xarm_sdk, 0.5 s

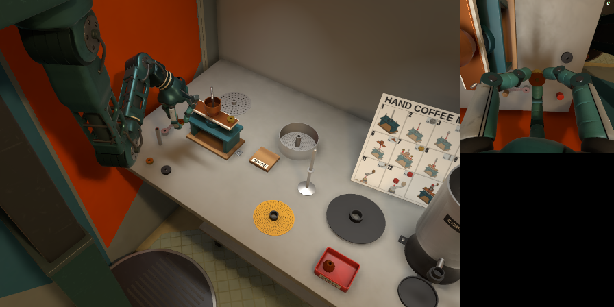R 388 126 912, 1 -11 -99, -93 36 -4, 21, tips 0 -19 152, 17 10 152, -15 9 152. Base. Camera -157 -611 1774, 48 45 -75, 67 -74 -2
arm.set_servo_cartesian([388.4, 126.3, 912.2, -177.4, -5.6, -111.6])
arm.set_gripper_position(120)
arm.move_thumb(0.0, -19.3, 152.0)
arm.move_index(16.6, 9.6, 151.9)
arm.move_middle(-15.4, 8.9, 152.3)
base.move(0.0, 0.0, 0.0)

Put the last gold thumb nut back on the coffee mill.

arm.set_servo_cartesian([485.9, 164.9, 936.4, -177.6, -5.3, -100.7])
arm.set_gripper_position(34)
arm.move_thumb(0.0, -8.6, 147.0)
arm.move_index(3.6, 2.2, 144.9)
arm.move_middle(-2.2, 1.3, 145.1)
base.move(-0.1, 0.0, 0.0)
